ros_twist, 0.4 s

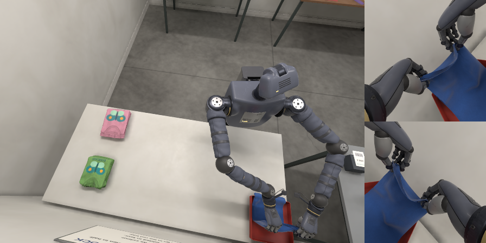R 703 94 175, 49 1 -87, 85 20 49, 0, tips 15 44 123, 21 57 125, 4 57 125, -13 53 122, -27 55 110. L 728 231 175, 46 -18 -87, -73 48 -49, 0, tips 16 -43 122, 21 -57 125, 4 -58 124, -12 -55 122, -28 -56 109. Base. Camera 559 -423 1298, -42 1 -91, 0 100 1

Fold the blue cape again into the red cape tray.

right_twist: {linear: {x: -0.053, y: 0.009, z: -0.023}, angular: {x: 0.00, y: 0.00, z: 0.00}}
right_gripper: {position: 0.000}
right_thumb: {thumb_x: 0.000, thumb_y: 0.000, thumb_z: 0.000}
right_index: {index_x: 0.000, index_y: 0.000, index_z: 0.000}
right_middle: {middle_x: 0.000, middle_y: 0.000, middle_z: 0.000}
right_ring: {ring_x: 0.000, ring_y: 0.000, ring_z: 0.000}
right_little: {little_x: 0.000, little_y: 0.000, little_z: 0.000}
left_twist: {linear: {x: -0.052, y: 0.008, z: -0.026}, angular: {x: 0.00, y: 0.00, z: 0.00}}
left_gripper: {position: 0.000}
left_thumb: {thumb_x: 0.000, thumb_y: 0.000, thumb_z: 0.000}
left_index: {index_x: 0.000, index_y: 0.000, index_z: 0.000}
left_middle: {middle_x: 0.000, middle_y: 0.000, middle_z: 0.000}
left_ring: {ring_x: 0.000, ring_y: 0.000, ring_z: 0.000}
left_little: {little_x: 0.000, little_y: 0.000, little_z: 0.000}
cmd_vel: {linear: {x: 0.000, y: 0.000}, angular: {z: 0.000}}
